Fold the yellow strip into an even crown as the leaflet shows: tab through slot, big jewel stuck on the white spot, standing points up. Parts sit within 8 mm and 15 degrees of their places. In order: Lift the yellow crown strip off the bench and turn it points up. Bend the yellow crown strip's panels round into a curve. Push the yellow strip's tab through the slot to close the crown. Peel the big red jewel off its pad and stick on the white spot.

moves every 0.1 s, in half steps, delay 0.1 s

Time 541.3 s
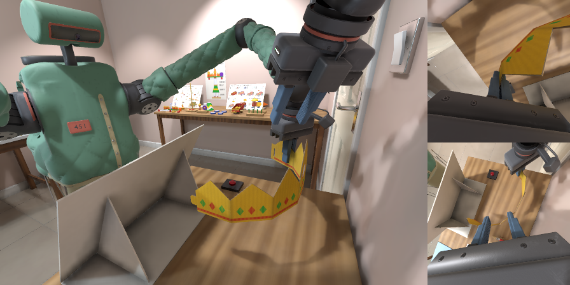C520 R529520331487586550599507513037e410457308 L552563379497600507408500461001e534459491

R424524514517470502500 L544500497500538500500
R419534523519466501500 L538498495502536499500
R424540528518464499500e493540470 L527498490502530499500
R435540526515464499500 L516498487499522498500
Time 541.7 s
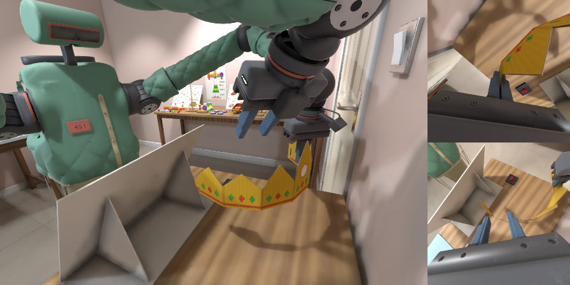C520 R512527335472578556592505539037e401462297 L562564377499600509401499489001e536463489

R449536523512466498500 L510496490499516498500
R463532520511470499500 L506496494500510500500
R475524516507480501500 L500498496500506500500
R483522511 L498498496
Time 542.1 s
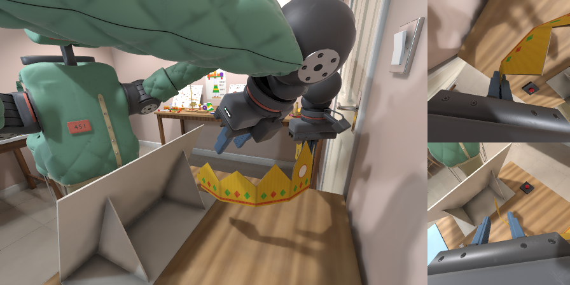C520 R505534339461574555582500557037e401467294 L564564375499600509400500498001e537464487

R489514508
R493504504
hold
hold
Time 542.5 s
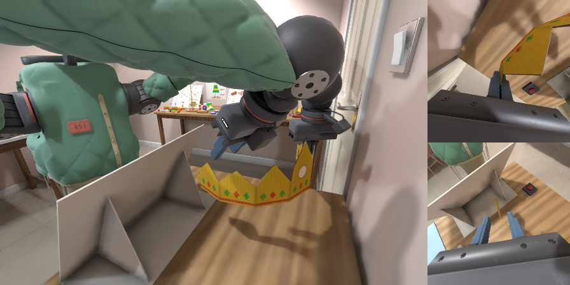C520 R504537340461574555581500558037e401468294 L564564375500600508400500498001e537464487

hold
hold
hold
R496498500
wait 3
R492508507502498499496
R486520512502498499491
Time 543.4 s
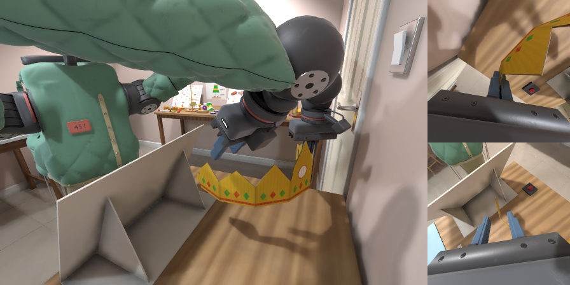C520 R503537340461574555581500558037e401468294 L564564375500600508400500498001e537464487

R479534520500498500500
R475542525500496500495
R472548529e514526497
R474550528501496497496e512526496
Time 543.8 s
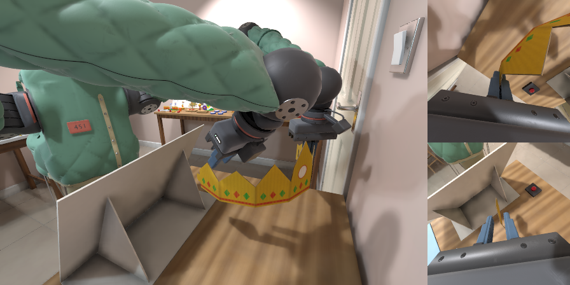C520 R499546345459573554580500560023e400471292 L564564375500600508400500498001e537464487

R475544525
R479536520500496500500
R484524513
R490514510
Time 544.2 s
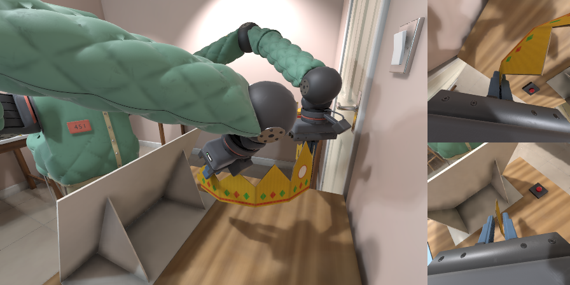C520 R495554349458573554578499562019e400473291 L564564375500600508400500498001e537464487

R493504504
hold
hold
R498496501500500500481
hold
